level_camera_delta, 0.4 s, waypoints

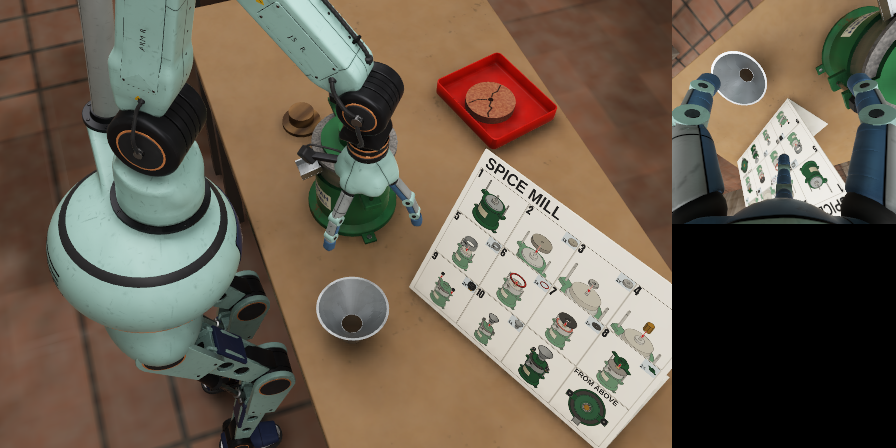R 49 1043 768, 0 100 1, 66 -1 75, 142, tips 0 -82 146, 71 41 146, -71 41 147. Base. Camera 1275, 0 82 58, 100 0 0

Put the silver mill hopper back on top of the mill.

R485582412499445500500t500500500i500500500m500500500 B500500500
